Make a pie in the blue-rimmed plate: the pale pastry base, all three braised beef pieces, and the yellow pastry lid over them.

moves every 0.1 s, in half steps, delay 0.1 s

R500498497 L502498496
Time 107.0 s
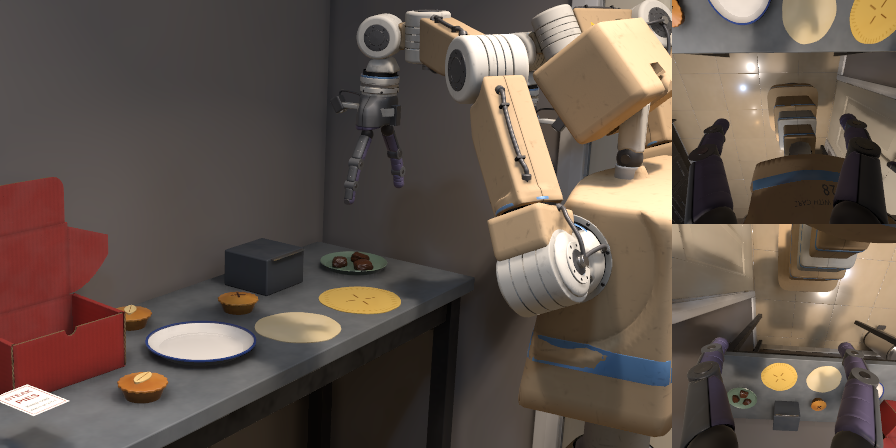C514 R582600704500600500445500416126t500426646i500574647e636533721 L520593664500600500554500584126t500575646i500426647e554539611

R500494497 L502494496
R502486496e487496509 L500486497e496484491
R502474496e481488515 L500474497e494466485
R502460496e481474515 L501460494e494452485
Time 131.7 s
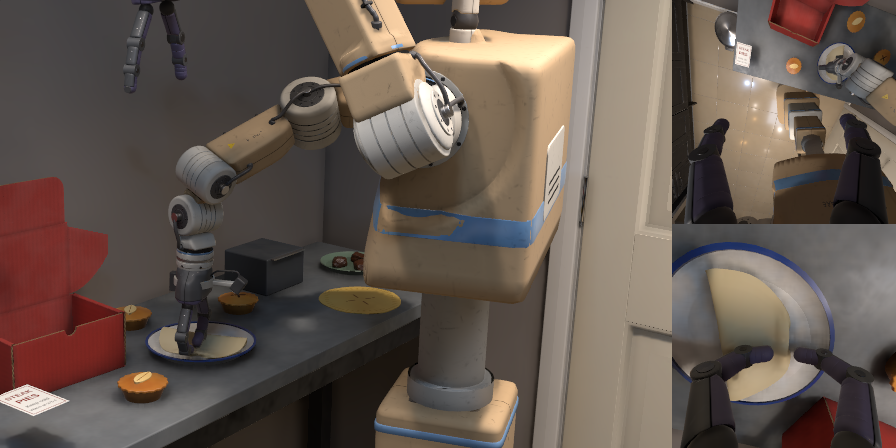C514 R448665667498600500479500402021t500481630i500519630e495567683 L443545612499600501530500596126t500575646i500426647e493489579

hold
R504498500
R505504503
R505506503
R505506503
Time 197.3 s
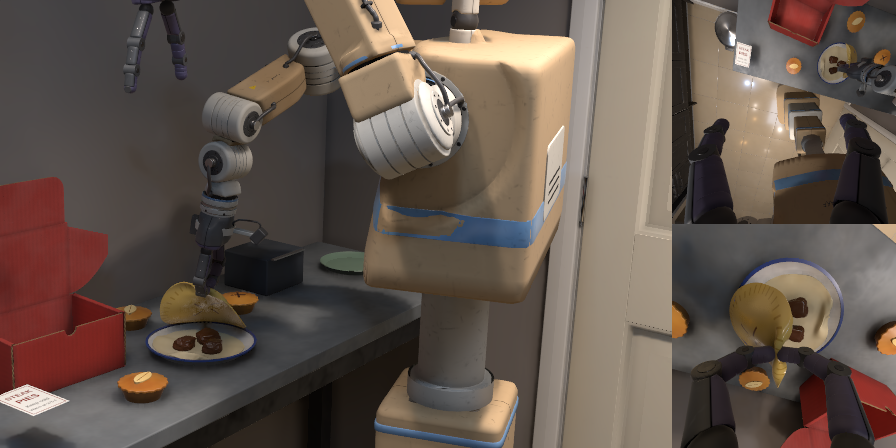C514 R451646676486599503479500402000t500483630i500500630e495551705 L443545612499600500530500595126t500575646i500426647e493489579

R491534456
R493536457
R496540461
R497536468
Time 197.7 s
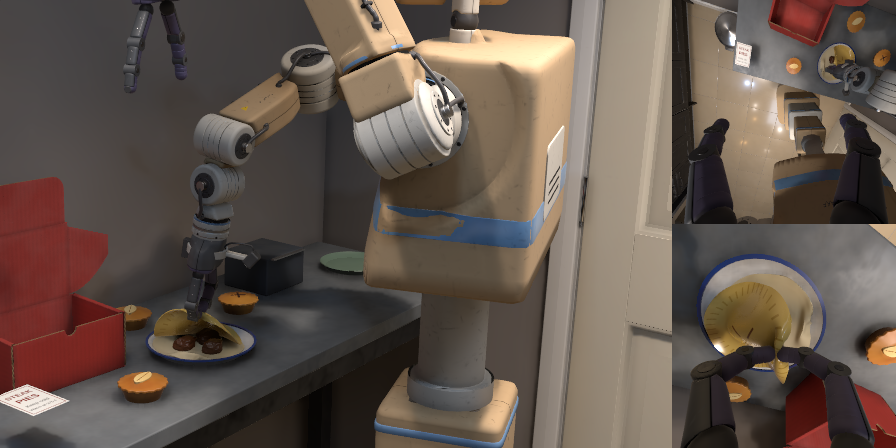C514 R449654666486599502479500402000t500483630i500500630e494558695 L443545612499600500530500595126t500575646i500426647e493489579

R497528477
R499518484
R502508492
hold
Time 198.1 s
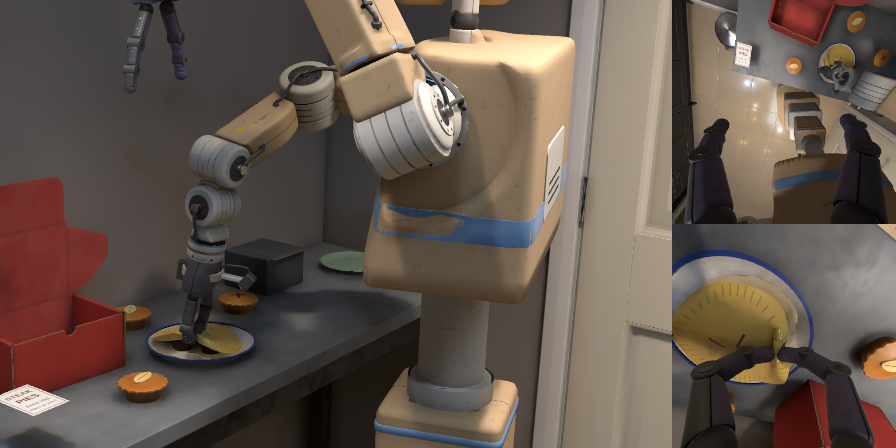C514 R448660662486599503480500402000t500483630i500500630e494562690 L443545612499600501530500595126t500575646i500426647e493489579

hold
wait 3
R503498503
hold
hold
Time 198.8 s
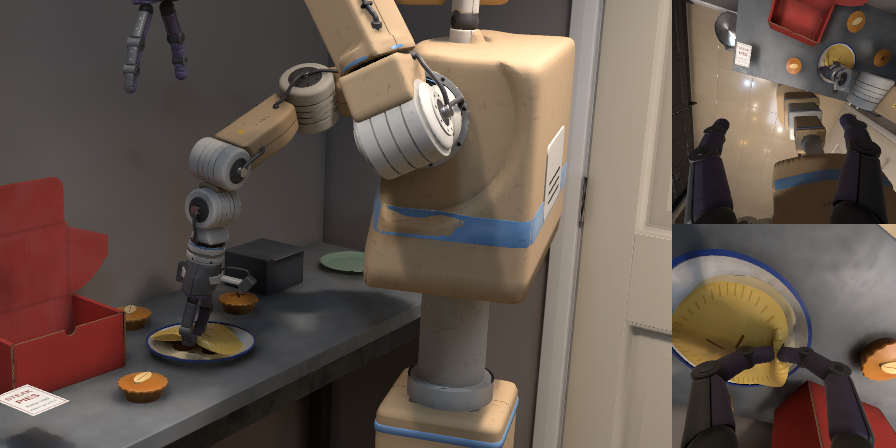C514 R448660662485599503479499402000t500483630i500500630e494562690 L443545612499600501530500596126t500575646i500426647e493489579

hold
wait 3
R507498494
R509500486
R509500484
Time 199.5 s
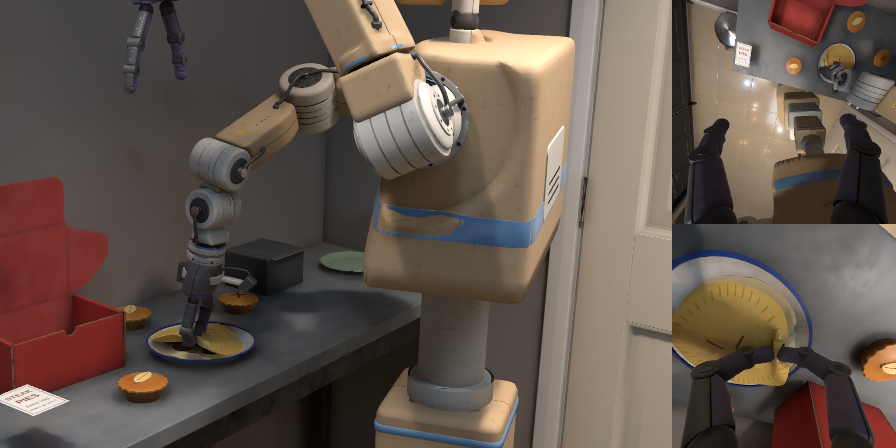C514 R449661661485599503479499402000t500483630i500500630e494562689 L443545612499600501530500595126t500575646i500426647e493489579

R508500488
R507500494
R505498498
hold
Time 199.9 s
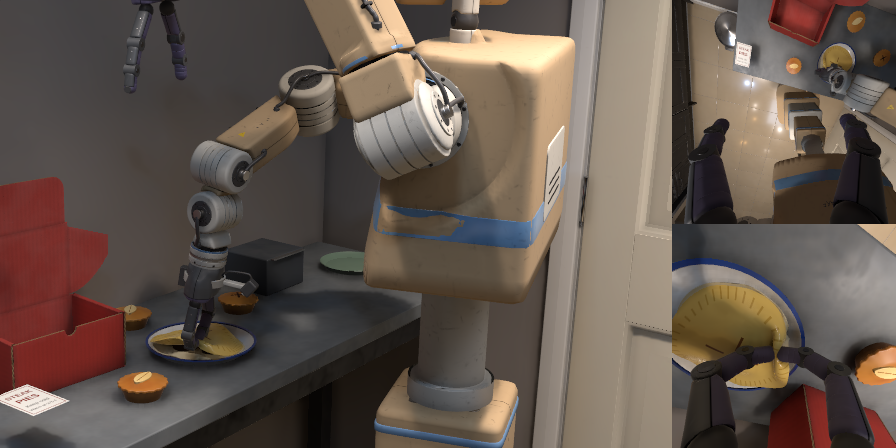C514 R450661660486599503479499402000t500483630i500500630e494563689 L443545612499600501530500596126t500575646i500426647e493489579

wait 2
R503496499t500505498i500494496
R503492499t500496504i500511504
R504480502t500485507i500531508
R506464505t500479508i500536508
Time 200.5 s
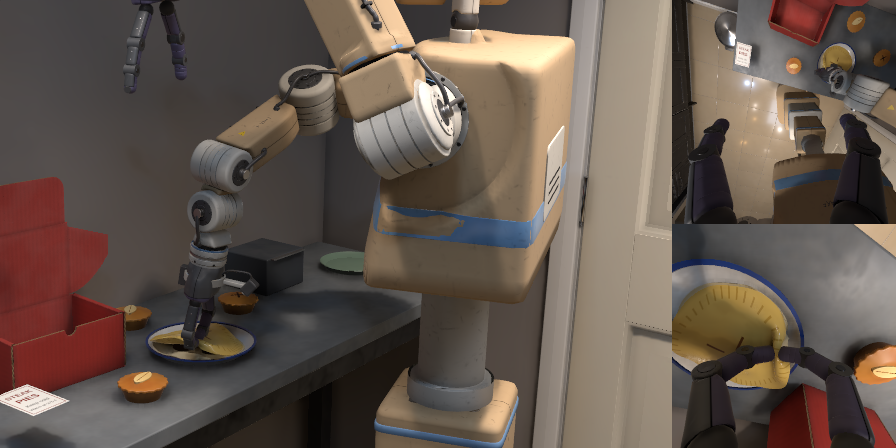C514 R450659660485599503479500402014t500479633i500509634e494562689 L443545612499600501530500595126t500575646i500426647e493489579

R518448519501500498500t500482505i500531505
R530434536500500496500t500491502i500516501e501450555
R544436553498500495500e507446576
R554444564497500492500e516450584
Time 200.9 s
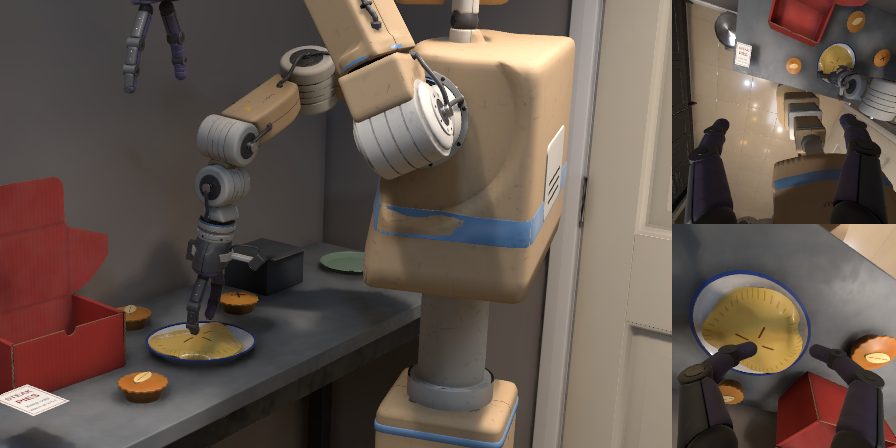C514 R455648666487599502480500402060t500461638i500538639e494552700 L443545612499600501530500596126t500575646i500426647e493489579

R560450571498500490500
R561450574499500488500
R560452571498500490500
R559450569498500490500
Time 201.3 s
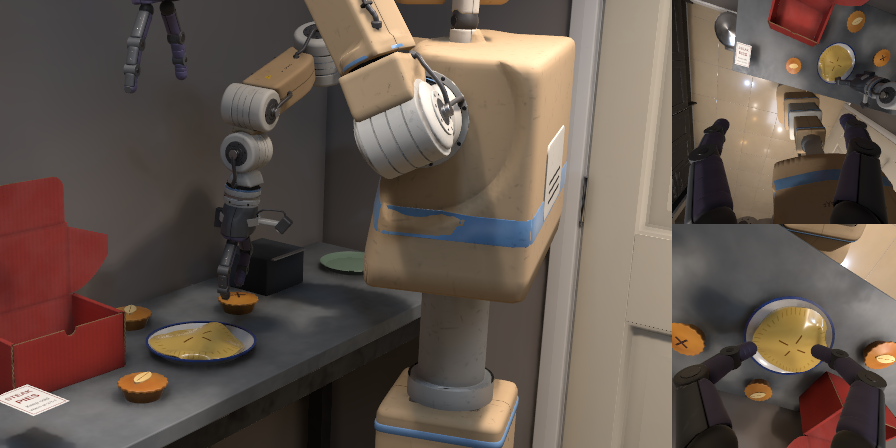C514 R466638681493600501480499402060t500462638i500538639e500544718 L444545612499600501530500595126t500575646i500426647e493489579

R554454564500500491500
R548460558500500491500
R541468545500500491500
R531474534
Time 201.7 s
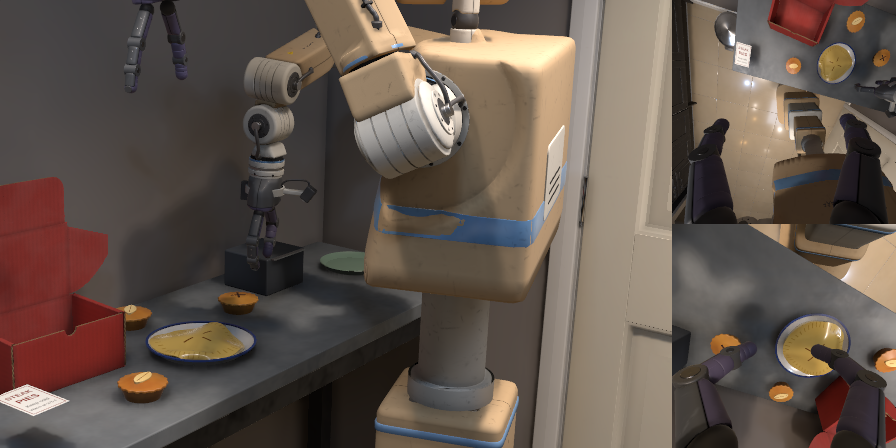C514 R476631693498600500480499402060t500461638i500538639e508539730 L444545612499600501530500596126t500575646i500426647e493489579

R522480523500500496500e517482516
R514486513e510480507
R508492506e504484500
Re502496501
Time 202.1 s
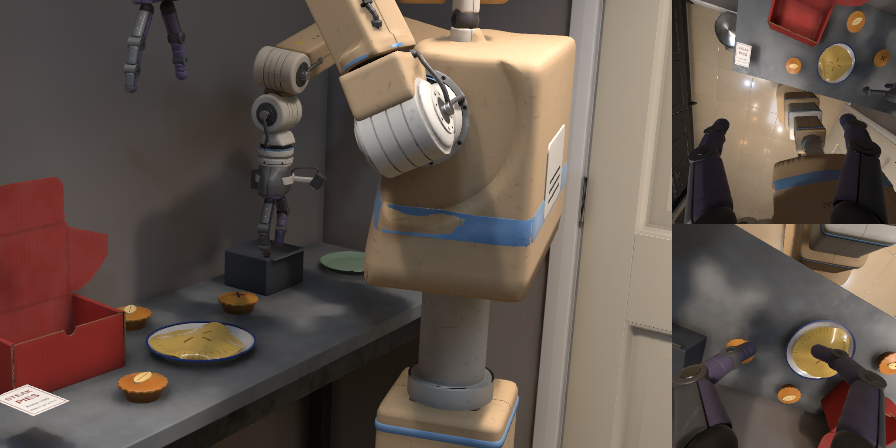C514 R479628697499600499480499402060t500461638i500538639e511535733 L444545612499600500530500596126t500575646i500426647e493489579

hold
hold
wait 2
R503498495
R501498494
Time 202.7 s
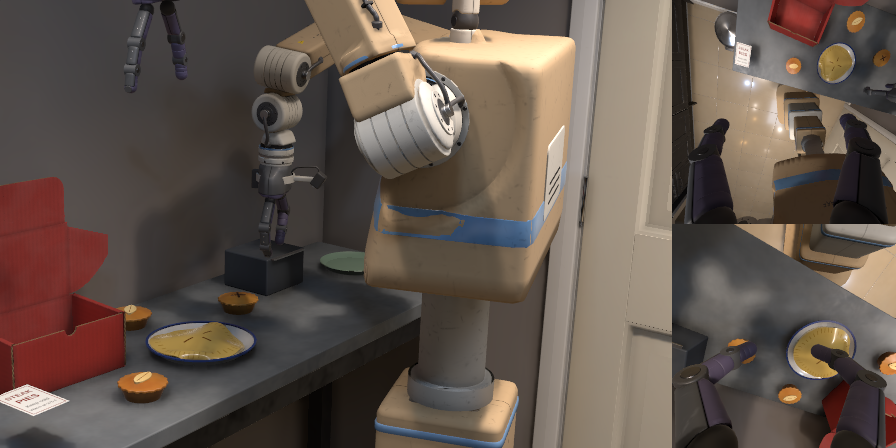C514 R479628697500600499480499402060t500461638i500538639e511535733 L444545612499600500530500595126t500575646i500426647e493489579

hold
hold
hold
hold
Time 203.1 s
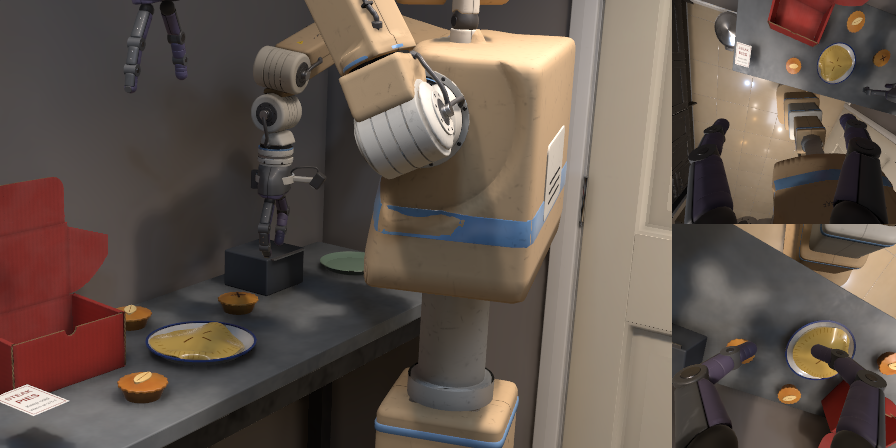C514 R479628696500600500480500402060t500461638i500538639e511535733 L444545612499600500530500596126t500575646i500426647e493489579

hold
hold
hold
hold
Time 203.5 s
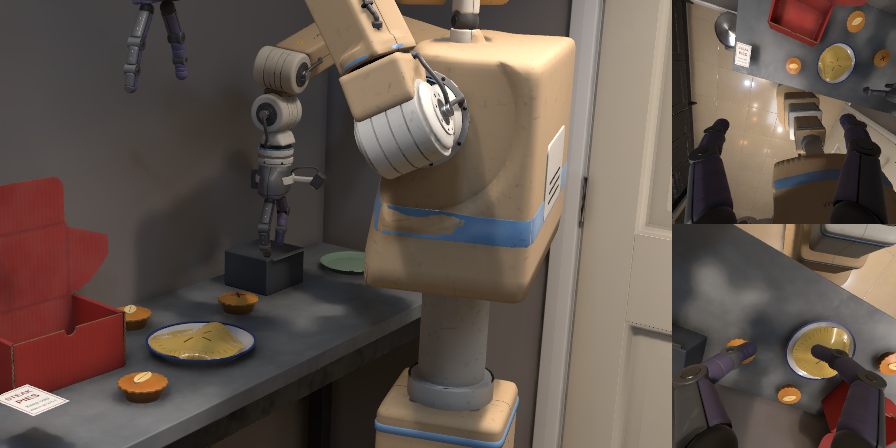C514 R479628696500600500480499402060t500461638i500538639e511535733 L444545612499600500530500596126t500575646i500426647e493489579

hold
hold
hold
hold
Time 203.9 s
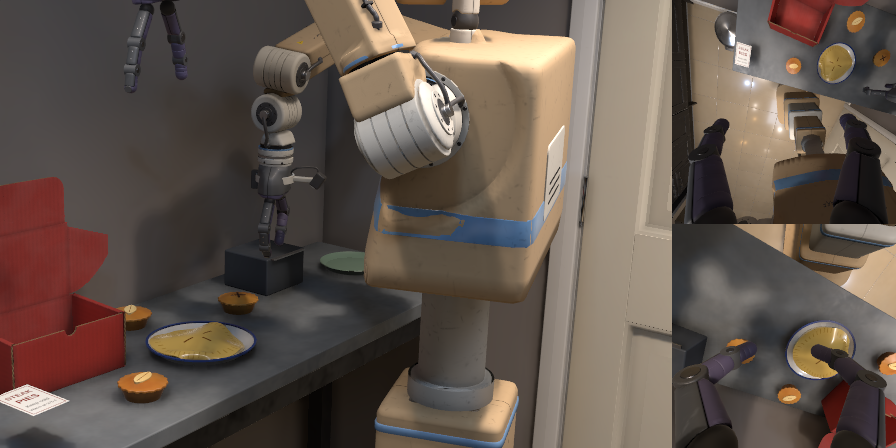C514 R479628696500600500480499402060t500461638i500538639e511535733 L444545612499600500530500596126t500575646i500426647e493489579

done
